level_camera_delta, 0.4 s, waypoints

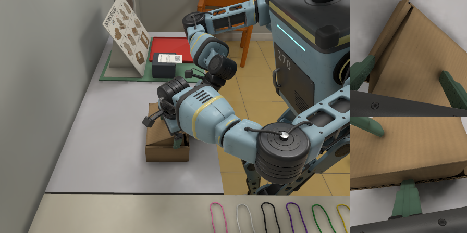R 58 640 708, -49 85 -19, -11 16 98, 0. L -12 630 620, -7 96 26, -38 -27 88, 108. Base. Camera 733, 1 67 74, 100 -1 0

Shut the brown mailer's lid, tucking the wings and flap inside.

R506464546506502482532 L502511505487506500501 B500500500
